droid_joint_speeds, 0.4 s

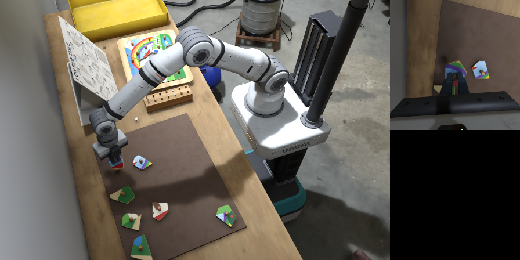R joints -6 46 79 0 55 77, 698 64 959, 1 0 -100, -94 -33 -1, 11. Torso joints 543. Base. Camera 652 827 2078, -20 -56 -80, -94 34 -1

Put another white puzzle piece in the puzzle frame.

[0.28, -0.31, 0.34, 0.00, -0.04, -0.98, 1.00, 0.000, 0.000, 0.000, 0.000]
